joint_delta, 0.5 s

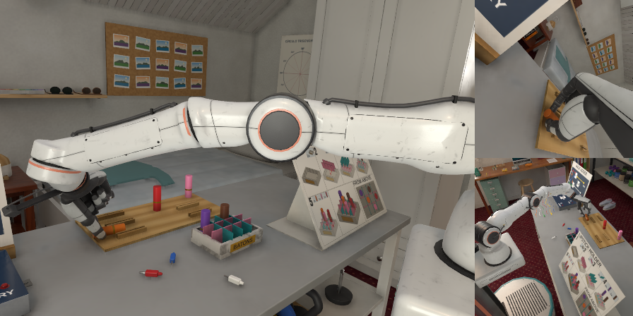R joints -22 82 28 -76 79 41, 865 125 31, -10 -43 -90, 88 -46 12, 6, tips 20 45 175, 22 85 177, 10 62 91, -14 59 81, -31 59 74. Torso joints 539. Base. Camera 182 628 432, 49 -84 -24, -86 -51 7

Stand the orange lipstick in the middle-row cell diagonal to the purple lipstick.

R500449540500508488494t502508498i501494498m500502497r500503498l500501499 B500500500
